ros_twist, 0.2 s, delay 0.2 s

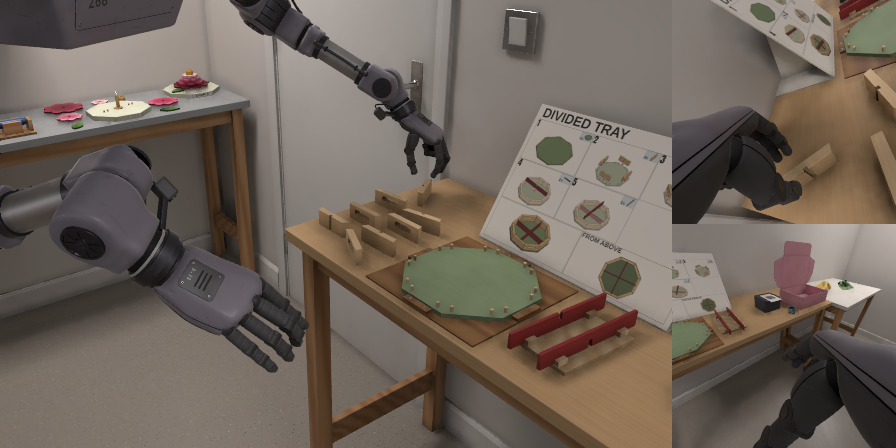R 379 -203 180, 0 50 -86, 100 0 0, 96, tips 15 -12 123, 26 105 124, 5 106 125, -16 106 122, -40 102 103. L 338 636 69, 0 0 -100, -100 -5 0, 33, tips 15 -23 125, 23 -71 126, 5 -71 125, -11 -40 67, -27 -37 59. Base. Camera 734 -735 610, -38 82 -43, 91 41 -1

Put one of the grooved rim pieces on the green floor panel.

right_twist: {linear: {x: 0.000, y: 0.000, z: 0.000}, angular: {x: 0.00, y: 0.00, z: 0.00}}
right_gripper: {position: 0.096}
right_thumb: {thumb_x: 0.000, thumb_y: 0.000, thumb_z: 0.000}
right_index: {index_x: 0.000, index_y: 0.000, index_z: 0.000}
right_middle: {middle_x: 0.000, middle_y: 0.000, middle_z: 0.000}
right_ring: {ring_x: 0.000, ring_y: 0.000, ring_z: 0.000}
right_little: {little_x: 0.000, little_y: 0.000, little_z: 0.000}
left_twist: {linear: {x: 0.001, y: -0.003, z: 0.002}, angular: {x: 0.00, y: 0.00, z: 0.00}}
left_gripper: {position: 0.033}
left_thumb: {thumb_x: 0.000, thumb_y: 0.000, thumb_z: 0.000}
left_index: {index_x: 0.000, index_y: 0.000, index_z: 0.000}
left_middle: {middle_x: 0.000, middle_y: 0.000, middle_z: 0.000}
left_ring: {ring_x: 0.000, ring_y: 0.000, ring_z: 0.000}
left_little: {little_x: 0.000, little_y: 0.000, little_z: 0.000}
cmd_vel: {linear: {x: 0.000, y: 0.000}, angular: {z: 0.00}}
